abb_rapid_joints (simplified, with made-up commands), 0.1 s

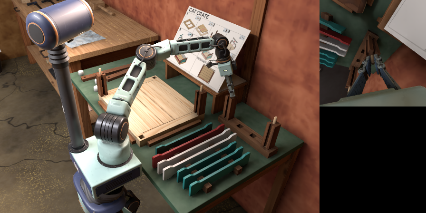R joints 141 -63 100 64 53 75 -157, 700 -4 201, 24 -24 -94, 72 70 0, 12. Torso joints 363. Base. Camera -301 -827 1001, 45 67 -58, 83 -56 0
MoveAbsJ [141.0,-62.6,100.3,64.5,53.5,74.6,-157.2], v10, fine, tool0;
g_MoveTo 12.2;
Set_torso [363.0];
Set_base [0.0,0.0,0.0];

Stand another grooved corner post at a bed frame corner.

MoveAbsJ [141.1,-62.3,100.2,64.1,53.3,75.0,-157.1], v20, fine, tool0;
g_MoveTo 0.2;
Set_base [0.0,0.1,0.0];
